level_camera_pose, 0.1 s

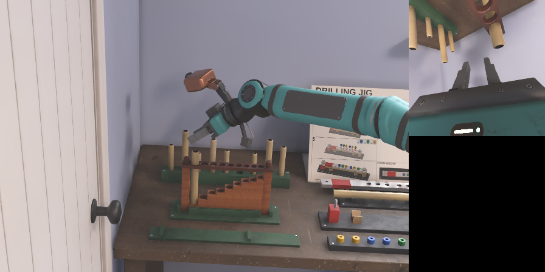R 4 792 1626, -71 65 28, -38 -1 -93, 31. Camera 1008, 2 44 90, 100 -3 0
R501698657429565528462499407031

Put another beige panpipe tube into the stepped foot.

R500700671429563530462500408031
